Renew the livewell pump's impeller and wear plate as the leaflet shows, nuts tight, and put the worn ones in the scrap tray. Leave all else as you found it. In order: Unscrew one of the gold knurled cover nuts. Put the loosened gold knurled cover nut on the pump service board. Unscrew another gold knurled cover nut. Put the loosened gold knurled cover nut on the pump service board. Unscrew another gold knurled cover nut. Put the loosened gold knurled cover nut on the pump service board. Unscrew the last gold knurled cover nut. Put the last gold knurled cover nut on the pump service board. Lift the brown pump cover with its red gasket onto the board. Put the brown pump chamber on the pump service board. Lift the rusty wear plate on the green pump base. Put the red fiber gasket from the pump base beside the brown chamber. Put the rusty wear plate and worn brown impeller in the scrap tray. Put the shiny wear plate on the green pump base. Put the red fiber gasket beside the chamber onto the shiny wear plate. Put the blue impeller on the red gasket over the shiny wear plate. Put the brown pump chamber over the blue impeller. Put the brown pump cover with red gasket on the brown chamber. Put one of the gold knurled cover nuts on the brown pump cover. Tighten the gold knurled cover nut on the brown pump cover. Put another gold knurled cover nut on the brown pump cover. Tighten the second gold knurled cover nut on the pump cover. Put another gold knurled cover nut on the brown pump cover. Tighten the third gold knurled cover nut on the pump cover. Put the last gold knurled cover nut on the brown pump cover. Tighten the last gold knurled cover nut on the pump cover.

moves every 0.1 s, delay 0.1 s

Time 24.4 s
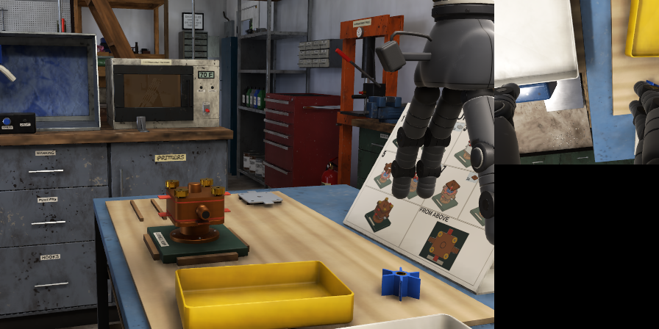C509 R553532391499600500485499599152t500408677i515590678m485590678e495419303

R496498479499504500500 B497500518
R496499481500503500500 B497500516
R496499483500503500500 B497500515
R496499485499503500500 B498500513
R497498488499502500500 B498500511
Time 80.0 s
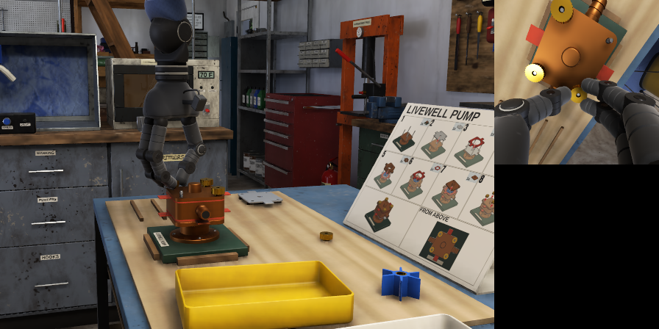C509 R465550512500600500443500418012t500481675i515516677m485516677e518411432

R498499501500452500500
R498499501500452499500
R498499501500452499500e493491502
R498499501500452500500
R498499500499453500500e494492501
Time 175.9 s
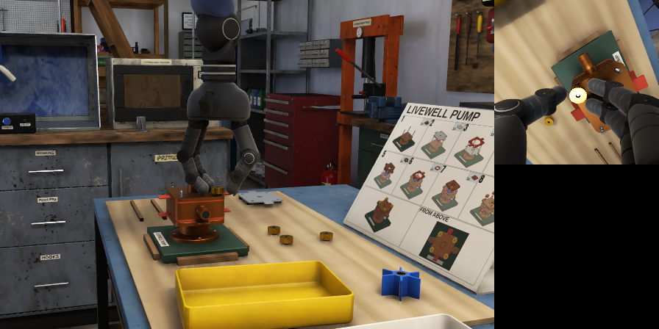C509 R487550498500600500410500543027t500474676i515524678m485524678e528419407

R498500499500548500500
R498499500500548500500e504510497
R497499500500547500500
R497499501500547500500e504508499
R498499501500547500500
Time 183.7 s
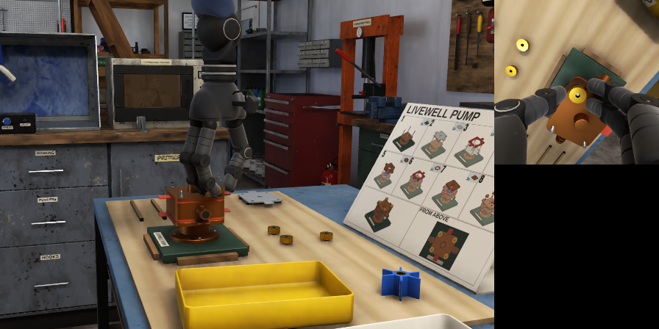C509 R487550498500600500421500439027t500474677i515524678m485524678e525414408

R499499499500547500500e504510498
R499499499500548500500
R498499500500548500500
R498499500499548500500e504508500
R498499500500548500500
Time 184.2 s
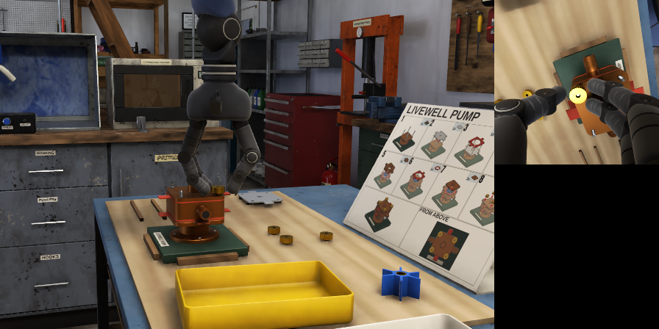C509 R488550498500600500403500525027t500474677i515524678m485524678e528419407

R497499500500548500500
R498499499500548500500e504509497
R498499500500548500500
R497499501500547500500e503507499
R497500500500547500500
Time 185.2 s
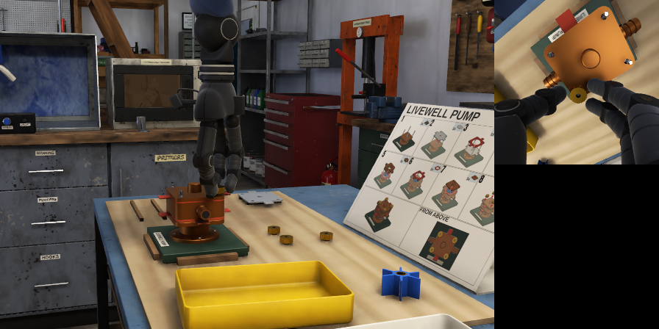C509 R487550497500600500547500588027t500474677i515524678m485524678e532427406

R498498501500516500500
hold
hold
Rt500501500i500499500
Rt500506500i500495500m500495500
hold
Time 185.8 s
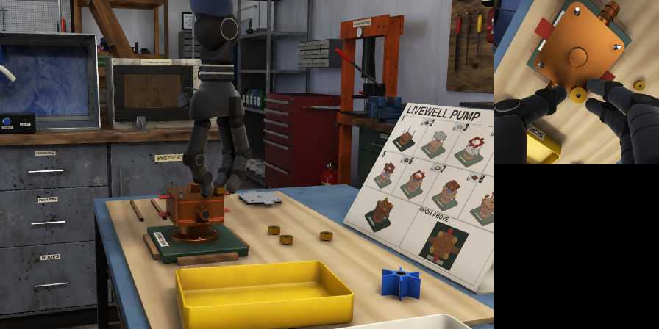C509 R486550498500600500559500581025t500476677i515523678m485524678e532427406

Rt500506500i500495500
Rt500505500i500495500m500495500
Rt500500499m500495500
Rt500503498i500499499m500499499
Rt500506497i500498498m500497498
R498499500500497500500t500510497i500496498m500496498
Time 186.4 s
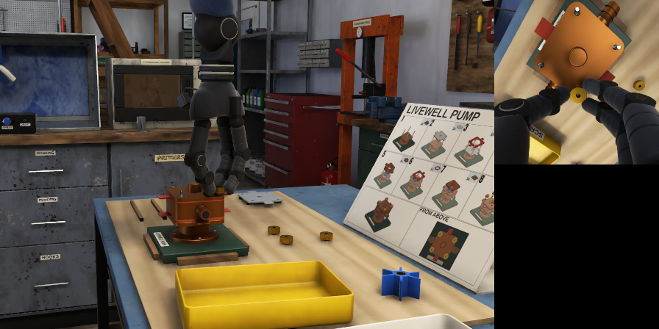C509 R486550498499600500559500581016t500480676i515518678m485519678e532427406

R499499500500480500500t500509497
R499499500500462499500e498495500
R500499500500454499500
R500498501499452500500m500495498e498494499
R500499501499452500500
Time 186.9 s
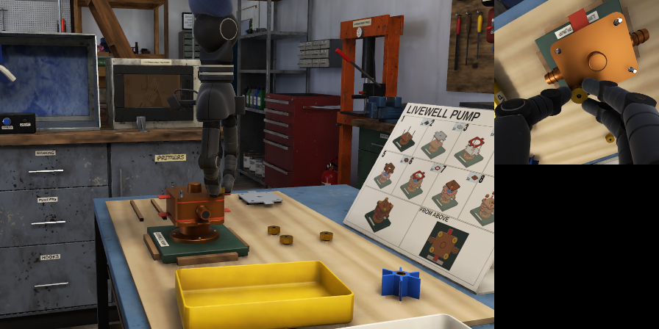C509 R487550497500600500498500600013t500482676i515516677m485518677e531425406

R500499501500451500500e497493499
R499498501500451500500
R499498501500452500500
R499499502500452500500e497493500
R499499502500452500500
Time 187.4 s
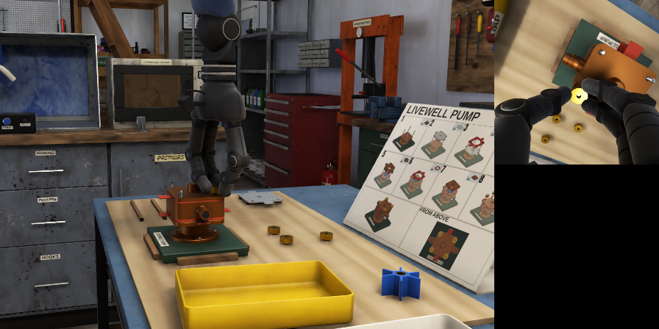C509 R487550497499600500419500559013t500482676i515516677m485518677e529420406

R498498502500452499500
R498498501500452499500e497493500
R498499501500452500500
R498499502500452500500e496493501
R498498501500453500500
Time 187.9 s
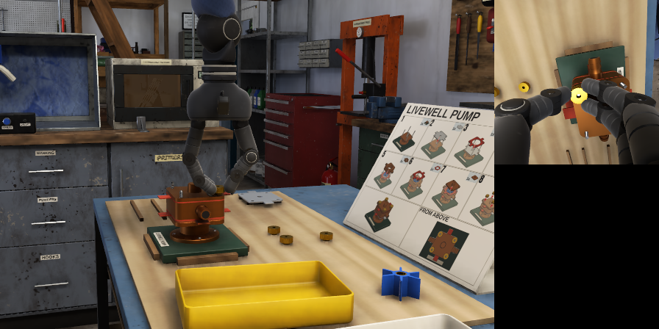C509 R488550498500600500404500473013t500481676i515516677m485518677e526416408

R497498501500453500500
R497499501499452500500e496493504
R497499501499452500500
R497499501500452500500e496492502
R497498500500452500500
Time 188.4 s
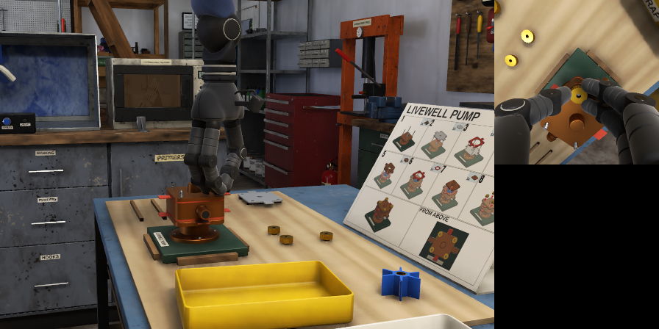C509 R487550499500600500462500408012t500482676i515516677m485517677e524411410

R497498499500452500500
R498499500500452500500e496494500
R498499500500452500500
R497498499500452500500e495492502
R498498499500452500500
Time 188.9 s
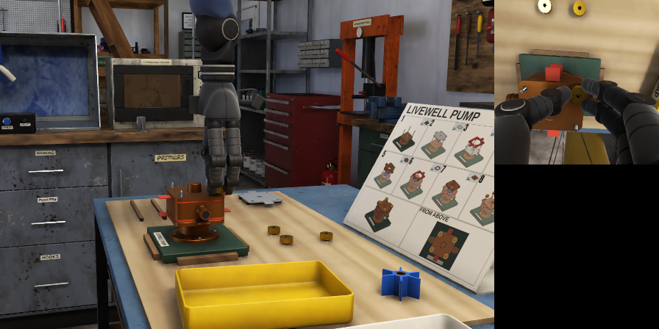C509 R487550499500600500550500413012t500482676i515516677m485517677e521407411

R498499499500452500500e495492501
R498499499500452500500
R499498499500453499500
R499498499500452499500e494492502
R499499499500452500500
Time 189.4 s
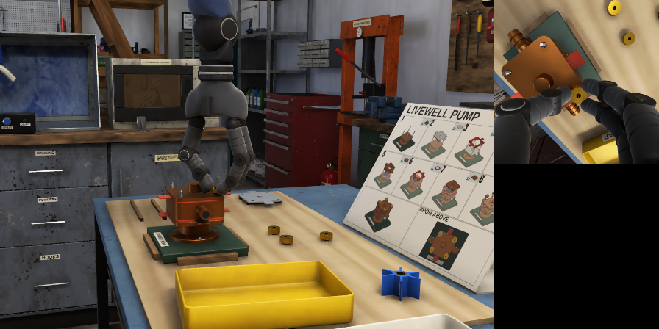C509 R486550498500600500599500486012t500482676i515516677m485517677e517402413

R499499499499453500500e495493502
R499498499499454500500
R499498500500468500500
R499499500500487500500
hold
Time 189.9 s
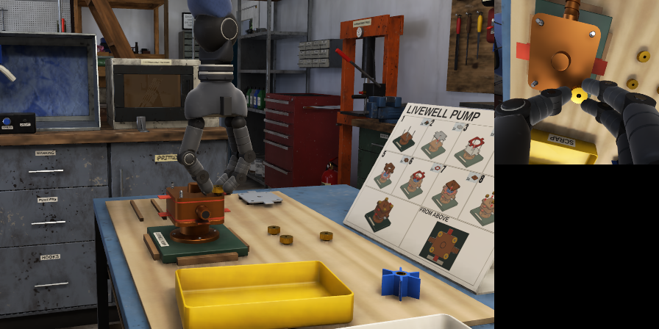C509 R486550498500600500587500549012t500482676i515516677m485517677e515399413

Rt500506498i500498499m500498500
Rt500505499
Rt500502500i500499500m500499500
R499499501500502500500t500499500i500501500m500500499
R499499501500516500500t500498499i500502500m500502499e502502499
R499499501500535500500t500497499i500503500m500503500
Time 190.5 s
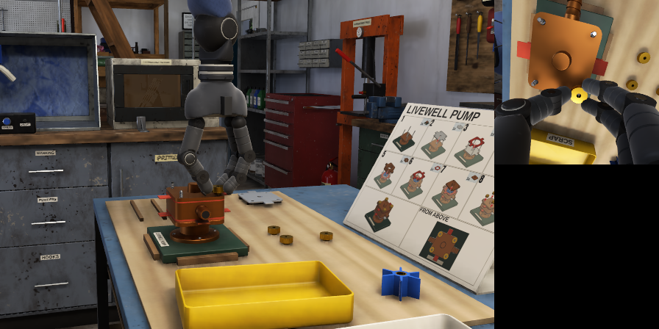C509 R486550498500600500590500545015t500480677i515517677m485518677e515399413

R499499501500546500500t500496500i500504500m500504500
R499499501500548500500t500497500i500504500e507510497
R499499502500548499500t500497500i500503500
R499499501500548499500t500498500i500503500
R499499501500547500500i500502501m500502501e508511495
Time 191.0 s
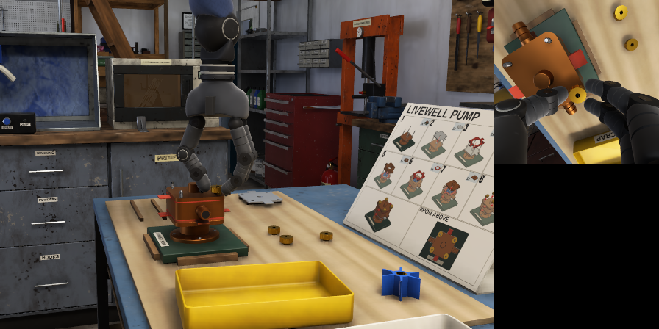C509 R487550498500600500592500461024t500476676i515522677m485522677e519404412

R499499501500547500500i500502501
R499499501500548500500e507510496
R499499501500548500500t500499500
R500499500500548500500e506510496
R500499500500548499500
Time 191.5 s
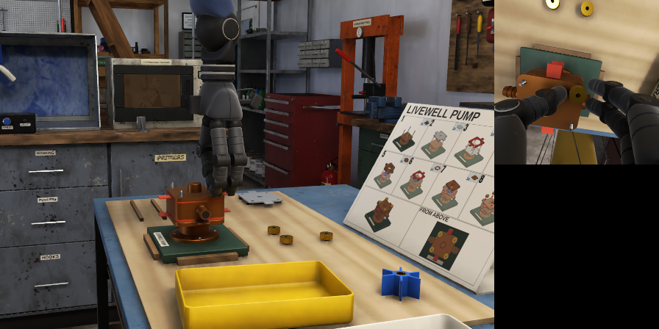C509 R487550498499600500526500404027t500475676i515524678m485524678e522408410

R499498500500548499500
R499499500500548500500e507511496
R500500500500548500500
R500499500500547500500e505509496
R499499500500547500500
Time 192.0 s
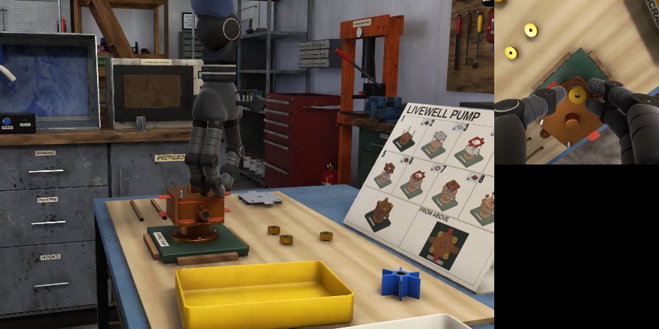C509 R488550498500600500440500420027t500474676i515524678m485524678e525413409

R498499500500548500500
R498499499500548500500e505509497
R498499499500548500500
R498499500500548500500
R499499500500548500500e504510497
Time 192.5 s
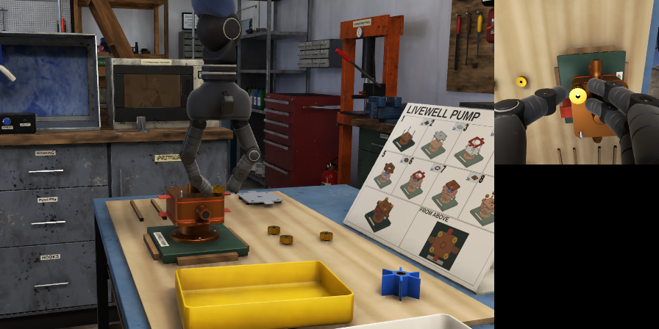C509 R487550498500600500400500498027t500474676i515524678m485524678e528418407

R499499500500548500500
R498499500500548500500e504508498
R497499499500548500500
R497499500500547500500
R498499500500547500500e503509499
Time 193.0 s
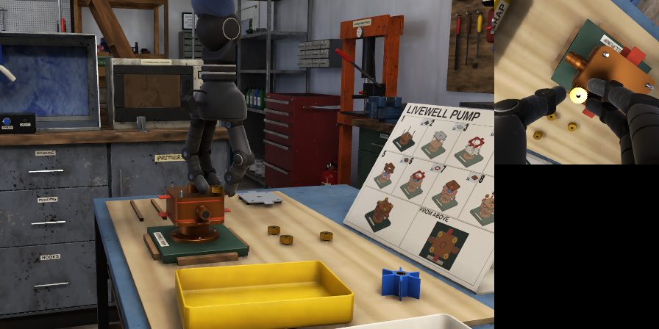C509 R487550497500600500437499578027t500474676i515524678m485524678e530423406

R498499500499548500500
R497499501500548500500e503508499
R497499501500548500500
R498499501500548500500
R498499501500547500500e503508499
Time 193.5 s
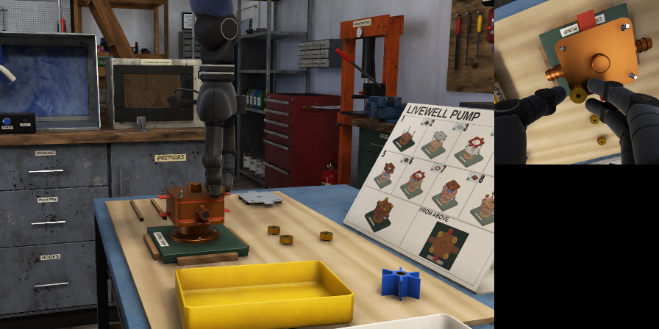C509 R486550497500600500522500598027t500474676i515524678m485524678e532427406

R498499501500535500500
R498499501500515500500
hold
R499499500500500499500
hold
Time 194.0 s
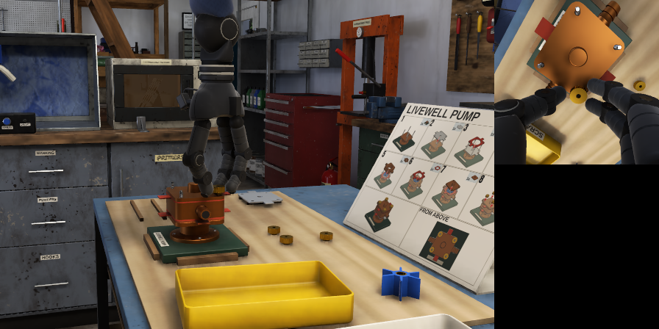C509 R486550498500600500559500581027t500474676i515524678m485524678e532427406

R498498500500500500500i500499500
Rt500508500i500495500m500496500
Rt500509500
Rt500504500i500495500m500496500
R499499501i500495500m500496500
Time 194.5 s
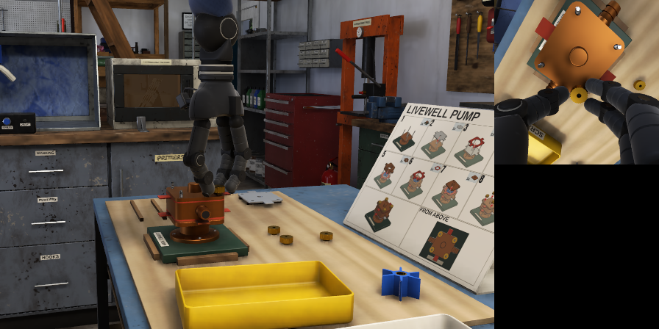C509 R486550497500600500559500581017t500480676i515520678m485521678e532427406

Rm500495500
Rt500501500i500499500m500501500
Rt500504499i500498499m500499499
Rt500507498i500496498m500497499
R499499500500487500500t500508497i500494497m500495498
R499499500500468500500i500495498e499497498
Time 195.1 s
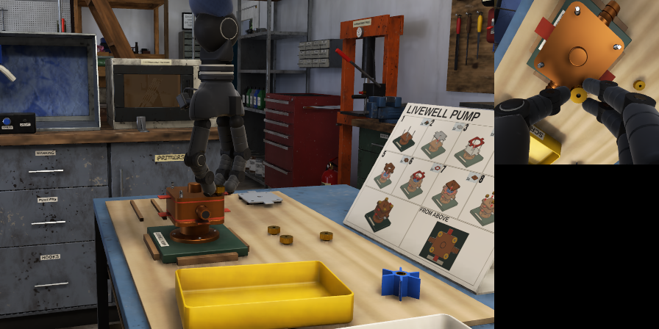C509 R486550498500600500557500582015t500481676i515517678m485519678e532427406

R499499500500456500500t500508497i500494498m500495498
R499499500500453500500e498494498
R500499500500452500500
R500499501500452499500i500495499
R499499501500452499500e497493501
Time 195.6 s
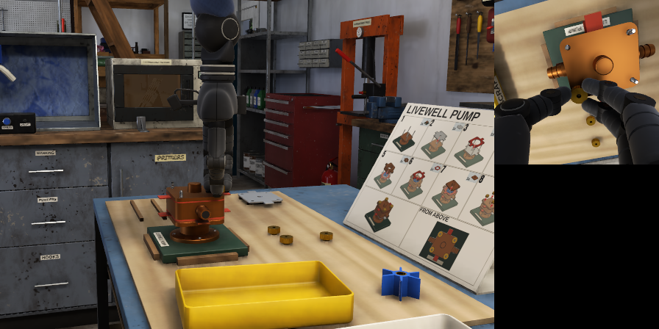C509 R487550497499600500478500597014t500481676i515516678m485518677e530424406

R499499501499452500500
R499499501499452500500e497493501
R499499501500452500500
R499499501500452500500e497494499
R499499501500452500500
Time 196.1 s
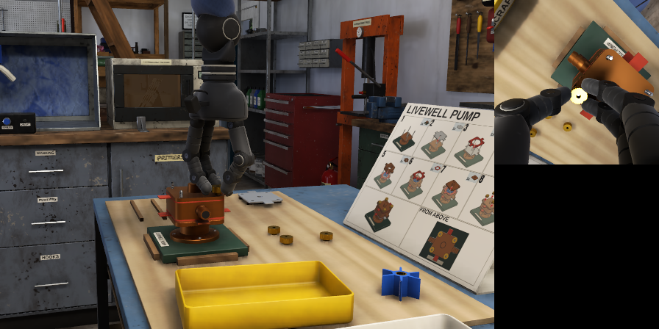C509 R487550497500600500409500542013t500481676i515516678m485518677e528419407

R498499501500452500500e497493501
R498499502500452500500
R498499501500452500500
R498499501500452500500e496493501
R498499501500453499500
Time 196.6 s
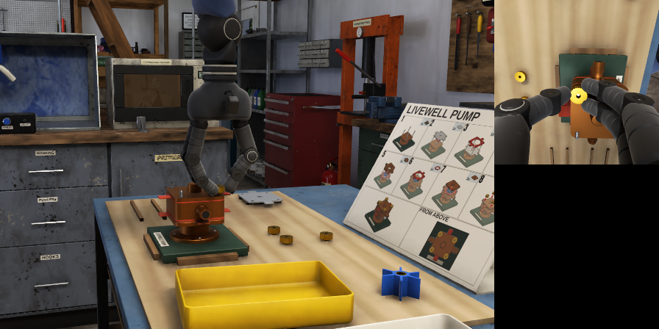C509 R488550498499600500411499454013t500481676i515516678m485518677e526415408

R497499501500453499500
R497499501500452500500e496494501
R497499501500452500500
R497499500500452500500e495492502
R497499500500452500500
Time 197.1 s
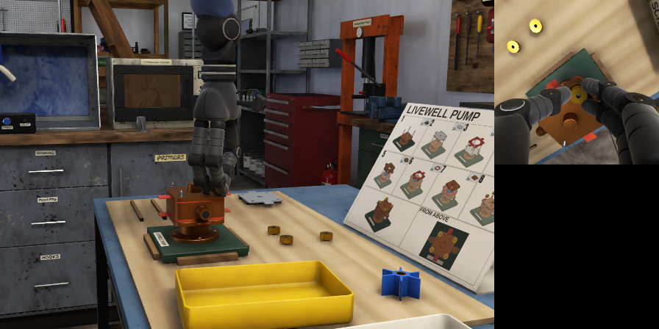C509 R487550499500600500481500402013t500481676i515516678m485518677e523410410

R497499500500452500500
R498499500500452500500e495493502
R498499499500453500500
R498499499500453500500
R498499499499452500500e495493503
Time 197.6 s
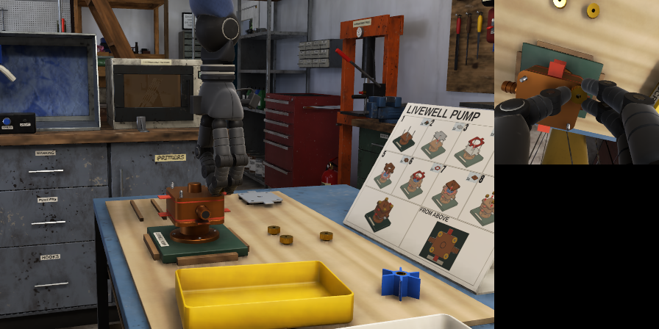C509 R487550499500600500566500425013t500481676i515516678m485518677e520405411

R498499499500452500500
R498499499500452500500e495492502
R499499499500452500500
R499499499500452499500
R499499499500453499500e494492502
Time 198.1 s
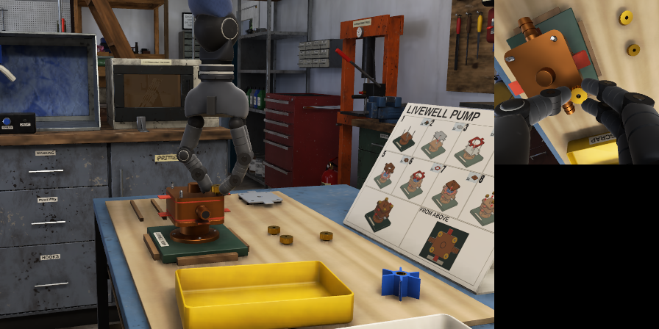C509 R486550498500600500600500506013t500481676i515516678m485518677e517400413

R499499500499462500500
R499499500499480500500
hold
hold
Rt500506498i500497498m500497499
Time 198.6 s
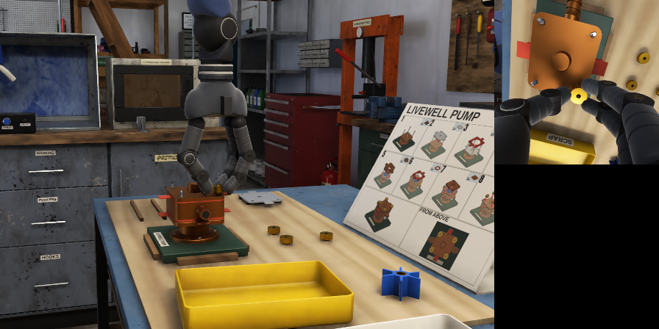C509 R486550498500600500588500548013t500481676i515516678m485518677e515398414

R499499500500503500500t500502500i500499500m500499500
R499499501500520500500t500499500i500501500m500501500
R499499501500538500500t500498500i500502500m500502500e507509496
R500499501500547500500t500497500i500503500m500503500
R499499501500548500500t500496500i500504500m500504500e507510496
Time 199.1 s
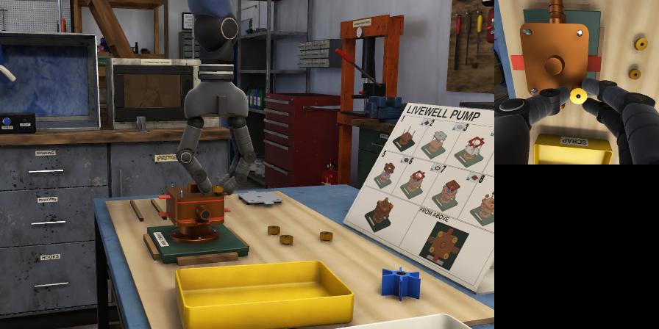C509 R487550498500600500599501512017t500479677i515517678m485520677e517401413

R499499501500548499500t500496500i500507500
R499499501500548499500
R498499502500547500500m500501500e507510497
R499499501500548500500
R499499501500548500500m500501500e507510496
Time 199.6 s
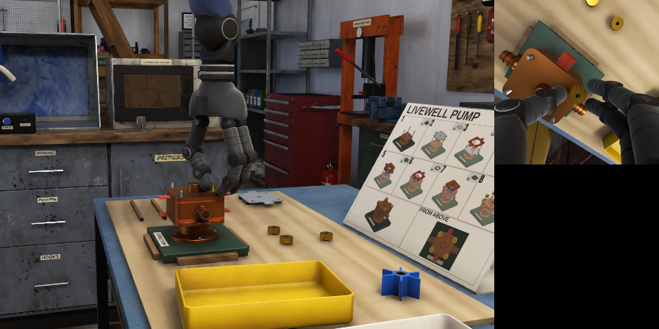C509 R487550498500600500570500429027t500475677i515524678m485523678e520406411

R500499500500548500500
R500499500500547499500e507510496
R499499501500547499500
R499499501500548500500e506510496
R499499500500548500500
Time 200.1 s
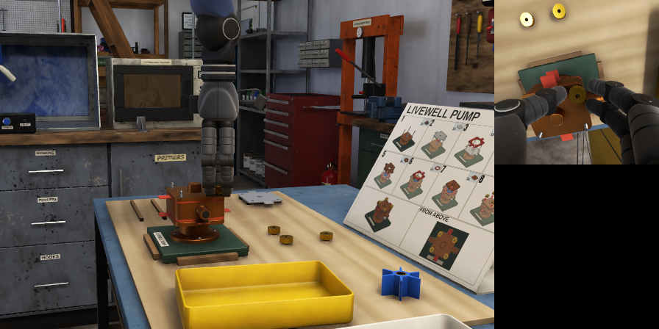C509 R487550499500600500487500401027t500475677i515525678m485524678e523411410

R500499499500548500500e506510496
R500499500500547499500
R499499500500548499500e506510497
R498500499500548500500
R498499499500548500500e505509495
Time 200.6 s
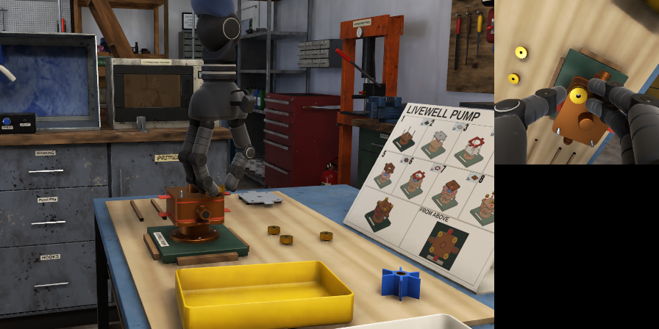C509 R488550498500600500414500450027t500475677i515525678m485524678e526416408

R498499500500547500500
R498499500500547500500e505509497
R499499500500548500500
R498499500500548500500m500501501e505509496
R498499499500548500500
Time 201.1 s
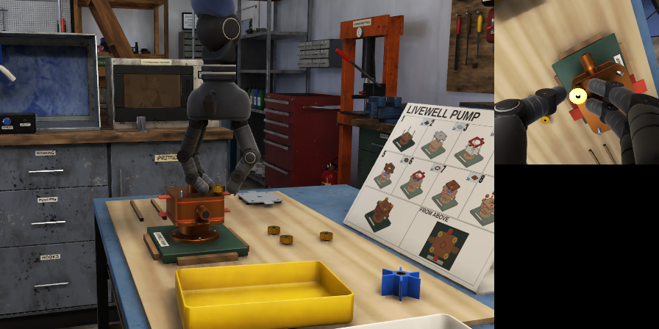C509 R487550498500600500407500537027t500475677i515525678m485524678e529420407

R498499499500548500500e504509497
R498499500500548500500
R497499501500548500500
R498499501500547500500e503508499
R498499501500548500500
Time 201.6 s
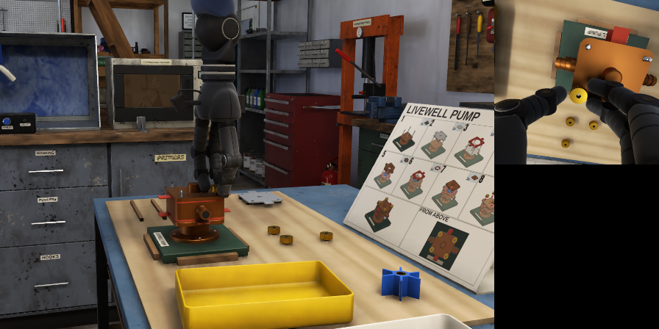C509 R487550497500600500472500596028t500475677i515524678m485525678e530424406

R497499501500548500500
R497499501500547500500e503508499
R498499501500546500500
R498498501500532500500
hold
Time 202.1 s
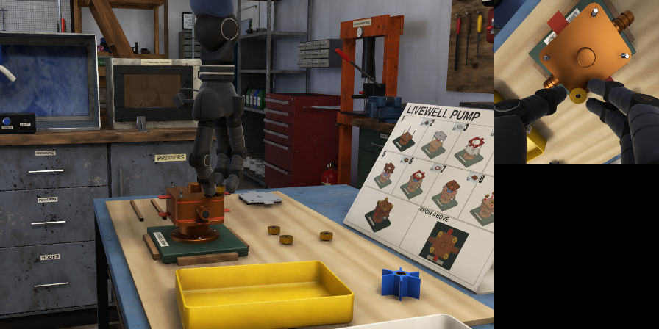C509 R486550498499600500555500583028t500475677i515524678m485525678e532428406

R499499500500502499500
hold
hold
Rt500502500i500498500m500497500
Rt500505500i500496500m500494500
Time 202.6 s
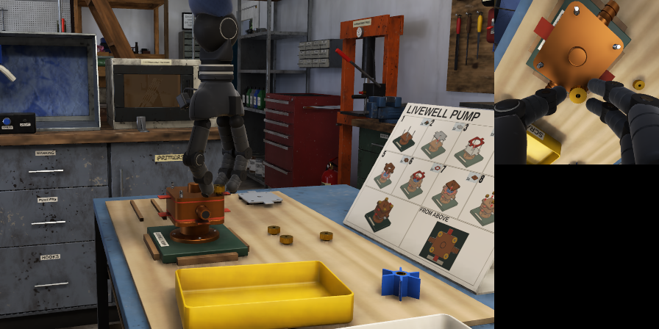C509 R487550498500600500559500580027t500475677i515524678m485524678e532428406

Ri500496500
Rt500505500i500496500m500494500
Rt500505500i500496500m500495500
Rt500501500i500496500
Rt500501499i500501500m500498499
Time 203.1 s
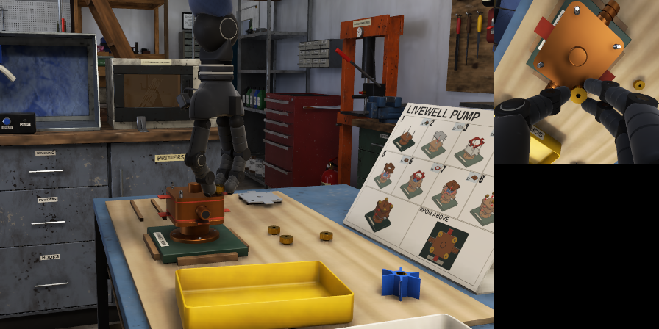C509 R487550498500600500559500581015t500480677i515518678m485517679e532428406

R499499500500496500500t500504498i500499499m500496498
R499499500500480500500t500506498i500498499e499498498
R499499500500462500500t500504499i500499500m500498499
R499499500500454500500i500499500m500498499e498494498
R499499501500453500500t500504499m500497499
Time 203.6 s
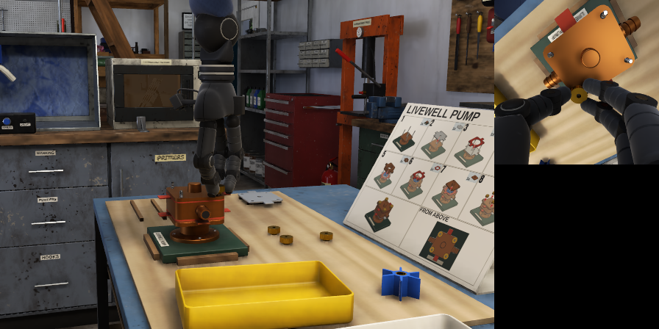C509 R487550497500600500516500599014t500481676i515518678m485517678e531426406

R499499501499452500500i500498500m500496499e497493501
R499499501499452500500i500498499
R499498501500452500500e498494499
R499499501500452500500t500505498
R499499501500452500500e497494500
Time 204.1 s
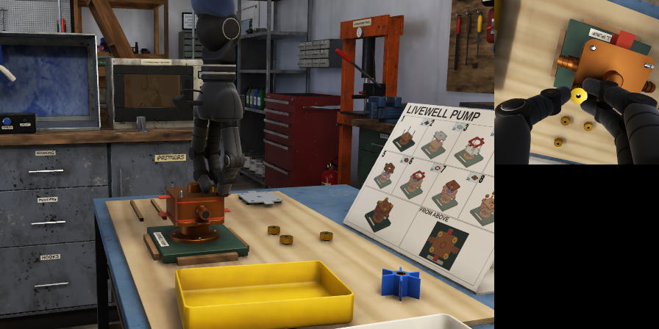C509 R487550497500600500432500573013t500481677i515517677m485517678e529422407

R499499501500452500500
R498499501500452500500e497494500
R498499501500452500500
R498499501500453500500e497493501
R498499501500452500500
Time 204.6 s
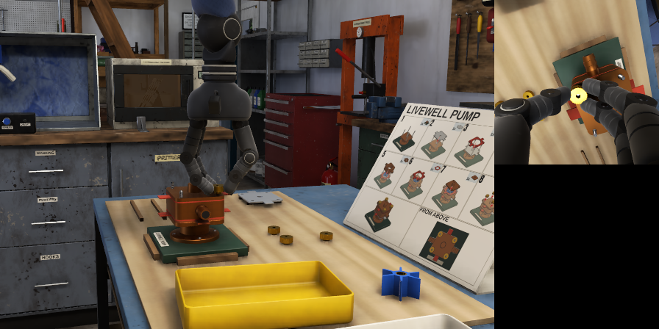C509 R488550498499600500400499492013t500481676i515517677m485516678e527417408

R498499501500452499500
R498499501500452500500e496493501
R498499501500452500500
R498498501500452500500
R498499501500453500500e496493502
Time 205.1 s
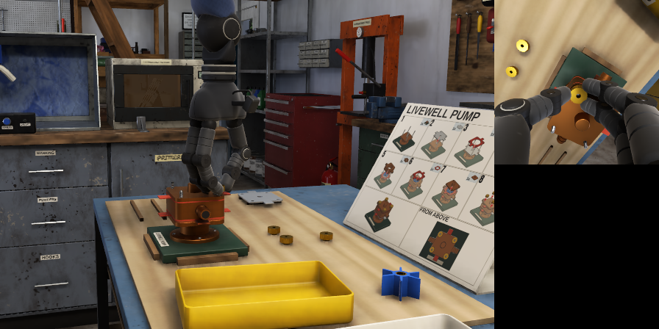C509 R487550498500600500446500416013t500481676i515517677m485516678e525413409

R498499501500453500500
R498498500500452499500
R498499500500452499500e496493502
R498499500500453500500
R498499500500453500500e495492502
